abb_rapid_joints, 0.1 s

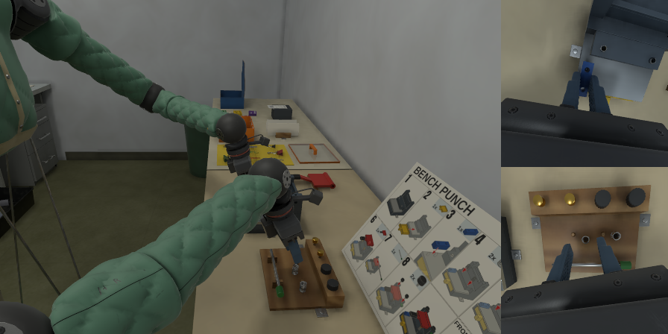R joints 53 28 -74 97 -138 76 48, 793 -5 855, 33 11 -94, 31 -95 0, 39. L joints 29 51 -50 116 -142 83 58, 687 290 860, 32 4 -95, 12 -99 -1, 15. Torso joints 811. Base. Camera 700 -637 1349, -2 91 -41, 100 4 3
T_ROB_R: MoveAbsJ [53.0,28.0,-74.2,97.1,-137.7,76.4,48.1], vmax, fine, tool0;
T_ROB_R: g_MoveTo 38.9;
T_ROB_L: MoveAbsJ [29.2,50.9,-49.5,115.6,-142.1,83.2,57.6], vmax, fine, tool0;
T_ROB_L: g_MoveTo 14.8;
Set_torso [811.1];
Set_base [0.0,0.0,0.0];

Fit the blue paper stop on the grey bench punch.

T_ROB_L: MoveAbsJ [29.1,50.9,-49.5,115.5,-142.2,83.0,57.6], vmax, fine, tool0;
T_ROB_L: g_MoveTo 0.0;
